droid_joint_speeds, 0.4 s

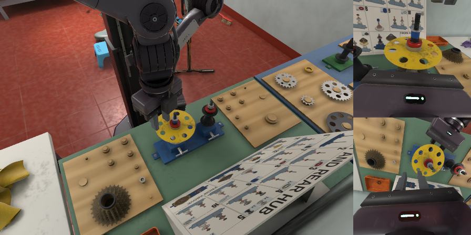R joints 100 23 -121 101 -62 5 -32, 449 -96 222, -1 0 -100, -31 95 0, 29. L joints 6 13 -83 74 61 -6 29, 423 -38 99, 94 -25 -21, -26 -97 0, 24. Torso joints 899. Base. Camera 746 -216 653, -53 30 -80, 49 87 0

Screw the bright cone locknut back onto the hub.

[-0.08, 0.19, -0.26, -0.24, 0.24, 0.01, -1.08, 0.74, 0.00, -0.01, 0.00, -0.02, 0.00, 0.01, 0.01, 1.00, 0.003, 0.000, 0.000, 0.000]
